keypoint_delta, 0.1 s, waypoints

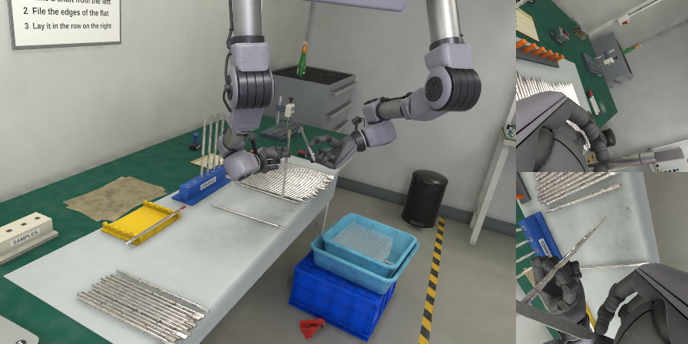R 191 390 1184, -98 -14 -17, -16 98 12, 0, tips 16 34 109, 21 52 110, 5 45 62, -12 43 55, -28 40 51. L 150 437 1276, 94 -11 31, 27 -29 -92, 0, tips 14 -36 108, 21 -52 109, 5 -45 63, -12 -43 56, -28 -41 51. Base. Camera 646, 4 38 93, 99 -11 0

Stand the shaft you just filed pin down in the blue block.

R511507486503487498499494505t504513493i499489493m500500500r500500501l500500501 L455491495492478513491480513t503489496i499510492m500500500r500500500l500501500 B500500500
